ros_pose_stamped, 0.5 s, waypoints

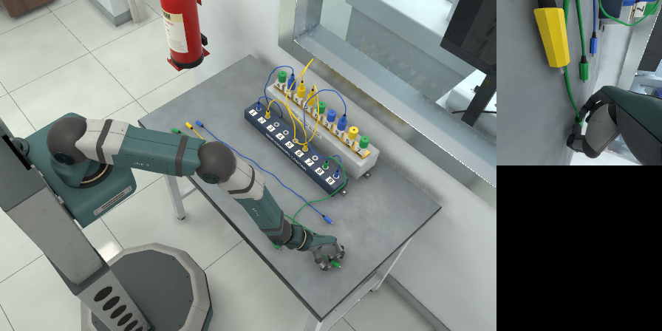R 477 -553 802, -7 -76 -64, 100 -10 0, 6, tips 17 32 106, 18 61 108, 6 44 74. Base. Camera -70 -766 2125, 38 42 -82, 73 -68 -1
pose: {position: {x: 0.4771, y: -0.5533, z: 0.8024}, orientation: {x: 0.672, y: 0.608, z: -0.312, w: 0.285}}
gripper: {position: 0.0055}
thumb: {thumb_x: 0.0173, thumb_y: 0.0320, thumb_z: 0.1060}
index: {index_x: 0.0179, index_y: 0.0615, index_z: 0.1079}
middle: {middle_x: 0.0058, middle_y: 0.0435, middle_z: 0.0743}
base: {forward: 0.0000, left: 0.0000, turn_left: 0.000}

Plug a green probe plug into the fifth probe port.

pose: {position: {x: 0.4764, y: -0.5531, z: 0.8001}, orientation: {x: 0.683, y: 0.607, z: -0.302, w: 0.270}}
gripper: {position: 0.0033}
thumb: {thumb_x: 0.0172, thumb_y: 0.0337, thumb_z: 0.1063}
index: {index_x: 0.0180, index_y: 0.0581, index_z: 0.1073}
middle: {middle_x: 0.0058, middle_y: 0.0435, middle_z: 0.0713}
